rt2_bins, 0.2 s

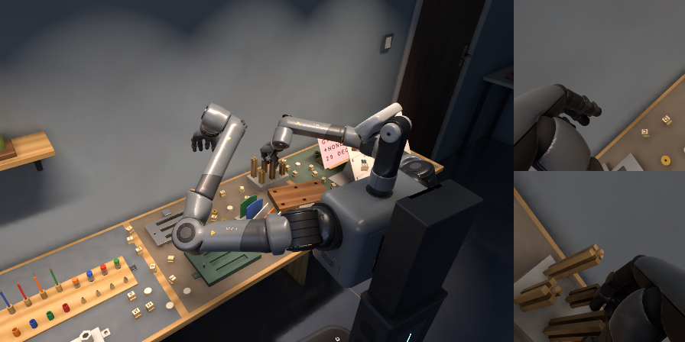R 698 -75 121, 6 -34 -94, 98 19 0, 29, tips 17 22 123, 25 68 125, 6 68 125, -13 40 67. L 565 269 334, 0 0 -100, -100 0 0, 96, tips 17 13 122, 29 -106 123, 6 -107 125, -18 -107 121. Base. Camera -445 654 1012, 71 -41 -57, -48 -88 2

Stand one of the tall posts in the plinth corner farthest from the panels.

0 128 128 128 128 128 128 195 128 129 128 128 126 128 128 126 128 128 128 128 128 128 128 128 128 128 0 128 128 128 128 128 128 128 128 128 128 128 128 128 128 128
